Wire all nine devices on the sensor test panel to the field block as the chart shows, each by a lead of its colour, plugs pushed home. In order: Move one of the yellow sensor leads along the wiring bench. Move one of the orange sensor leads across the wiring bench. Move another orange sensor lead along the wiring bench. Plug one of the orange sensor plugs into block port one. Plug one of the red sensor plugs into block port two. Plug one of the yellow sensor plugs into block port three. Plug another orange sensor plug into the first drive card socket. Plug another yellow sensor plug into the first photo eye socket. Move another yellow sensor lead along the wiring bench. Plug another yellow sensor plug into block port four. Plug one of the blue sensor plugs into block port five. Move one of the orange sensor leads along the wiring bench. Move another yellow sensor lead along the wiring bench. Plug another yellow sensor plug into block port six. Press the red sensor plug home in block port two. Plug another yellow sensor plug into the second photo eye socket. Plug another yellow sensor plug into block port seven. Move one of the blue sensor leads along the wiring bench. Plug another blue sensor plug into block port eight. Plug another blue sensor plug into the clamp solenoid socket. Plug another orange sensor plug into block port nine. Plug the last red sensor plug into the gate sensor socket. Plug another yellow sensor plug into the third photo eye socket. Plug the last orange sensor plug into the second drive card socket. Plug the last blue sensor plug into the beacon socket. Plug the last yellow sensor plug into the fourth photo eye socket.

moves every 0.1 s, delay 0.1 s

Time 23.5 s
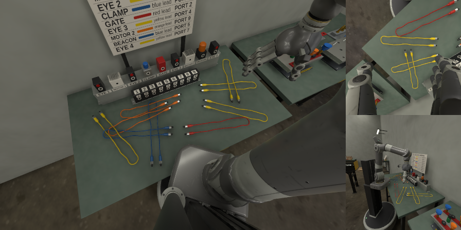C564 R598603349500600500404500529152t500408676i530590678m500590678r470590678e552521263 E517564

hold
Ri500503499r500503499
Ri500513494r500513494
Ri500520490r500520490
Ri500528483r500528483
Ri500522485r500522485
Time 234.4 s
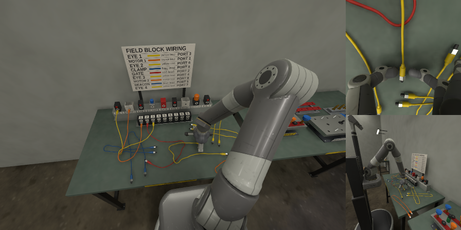C547 R546704372506599512507488599023t500476657i530624657m500523660r470625657e568550322 E492547

Rt500503501m500496500
Rt500504501m500495500
Rm500495500
Rt500503501m500495500
Rt500503501m500495500
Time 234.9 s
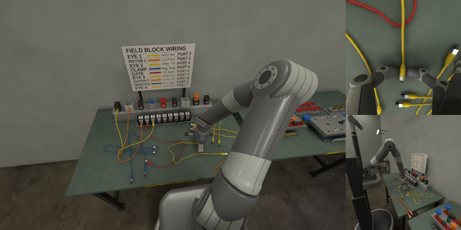C547 R546704372506599512507488599016t500479657i530624657m500518660r470625657e568550322 E492547

Rm500495500
Rt500503500m500495500
Rt500501499m500496498r500499501
Rt500506496i500494505m500488492r500495504
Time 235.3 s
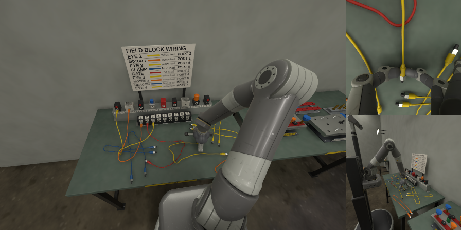C547 R546704372506599512507488599009t500482658i530624657m500514661r470625657e568550322 E492547

Rt500511493i500493506m500480487r500493506
Rt500512493i500492506m500480487r500493506
Rt500512494i500492506m500482490r500492506
Ri500492506r500492506
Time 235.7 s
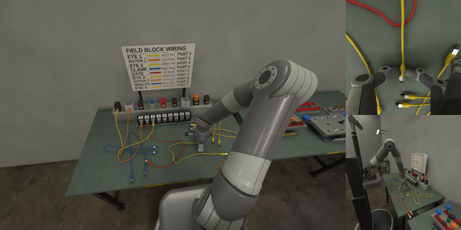C547 R546704372506599512507487599006t500483656i530618662m500512659r470618663e568550322 E492547

Ri500492506r500492506
Ri500492506m500481489r500492505
hold
Ri500492505r500496502
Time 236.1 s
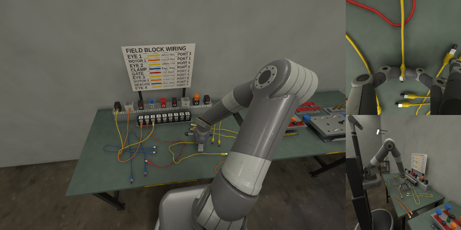C547 R546704373506599513507486599005t500483657i530615665m500512659r470607670e567550321 E492547

R500498499i500492505r500495503
R500493499498499499500i500492505r500494503
R496483500499497499500i500492505
R491471502501494500500i500492505
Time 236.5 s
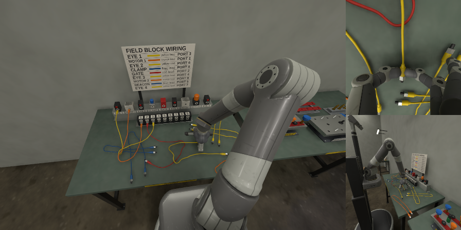C547 R545702372506599513507487599005t500483657i530610668m500512659r470602673e567549320 E492547

R482462503502489500500i500492505m500481488r500497501
R473457504504483500500t500512493i500492504m500480487e496481469
R467455506505479501500t500514493m500478487r500497501
R465454507505477502500t500514492i500496502r500498501
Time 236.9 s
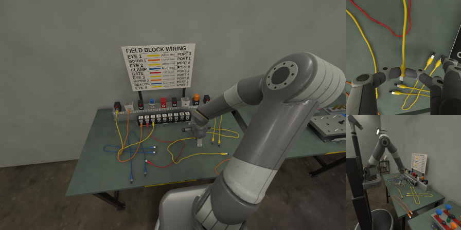C547 R538686374504598518490483598005t500483657i530601674m500512659r470598675e565541308 E492547

R464455507505477502500i500497501m500478486r500498501
R464456508506476503500e509494475
R463466509506475504500e521503488
R463480511506473505500e528513505
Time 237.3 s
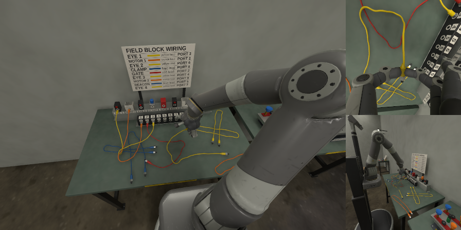C547 R520664378492596527453472584005t500484657i530595676m500512660r470595676e567535294 E492547

R461500514505471506500e532524525
R459519516505468507500e533535543
R459530516505467509500e525540551
R460534516504467509500e517543552
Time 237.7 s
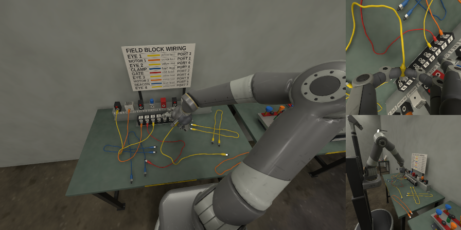C547 R501666384471592526423462551005t500484657i530595676m500512660r470595676e579549311 E492547

R461534516504468509500e513549552
R463533516503471509500e509552549
R467531515501473508500e504553545
R472529517501477508500e501554540
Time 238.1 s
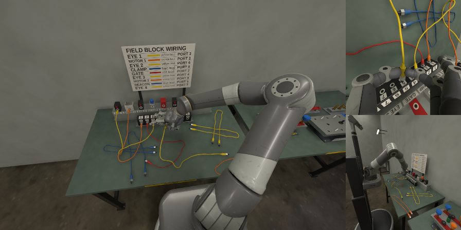C547 R484681390451586510414450510005t500484657i530595676m500512660r470595676e582571333 E492547

R477529520500483508500
R486525521500491507500
R494521520500497505500
R498514516500500503500
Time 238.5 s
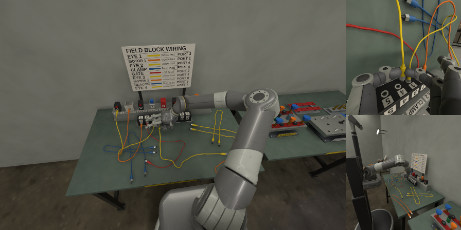C547 R475693399440580498420441491005t500484657i530595676m500512660r470595676e583593344 E492547

R499509510500501502500
R500504505
hold
R500500500501500500500
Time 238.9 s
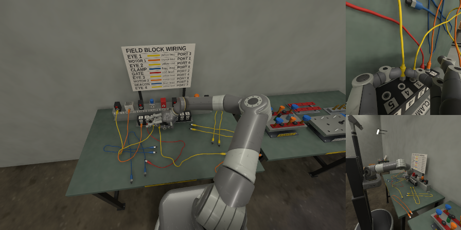C547 R475696403438579498422438492005t500484657i530595676m500512660r470595676e583597346 E492547

hold
hold
R500499502
R500498504499499500500
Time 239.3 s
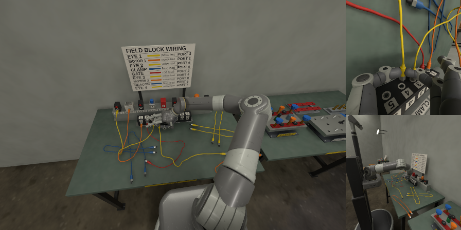C547 R475696403438579498422439491005t500484657i530595676m500512660r470595676e583597346 E492547

R500499506498499500500
R500499507498499500500
R499500507
R498501507
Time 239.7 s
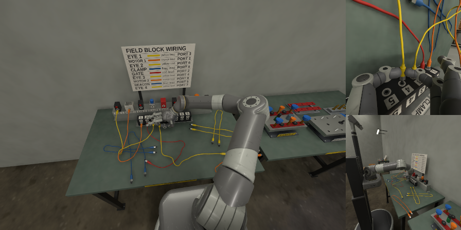C547 R475696405438579496422438492005t500484657i530595676m500512660r470595676e582598347 E492547

R498502506
R499501507
R499500509
R499499510
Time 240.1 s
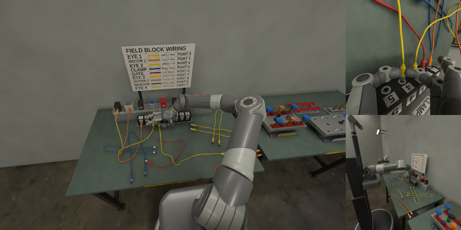C547 R474696409438579495422438492005t500484657i530595676m500512660r470595676e580600349 E492547

R499499511
R498500510
hold
hold
